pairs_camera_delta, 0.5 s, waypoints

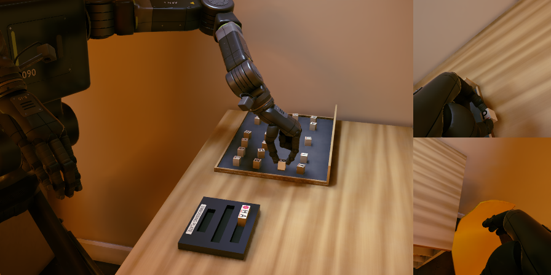R -252 60 788, 0 91 41, 81 24 -54, 96, tips 15 -12 123, 21 106 124, 4 106 125, -13 107 122, -28 104 102. L 188 54 1216, 0 92 40, -98 -9 20, 4, tips 15 -33 124, 16 -60 125, 7 -44 64, -10 -41 58, -21 -40 52. Base. Camera 619, 0 -91 -41

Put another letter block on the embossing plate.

R: position x=+0 y=+1 z=+0 | L: position x=-63 y=+47 z=-103 rotation rx=+0.1 ry=+1.8 rz=+0.5 grip=-4 thumb thumb_x=+1 thumb_y=-14 thumb_z=-5 index index_x=+2 index_y=+14 index_z=-5 middle middle_x=-1 middle_y=-1 middle_z=-1 ring ring_x=-1 ring_y=-2 ring_z=-2 little little_x=+0 little_y=-1 little_z=-1 | base forward=+0 left=+0 turn_left=+0.0
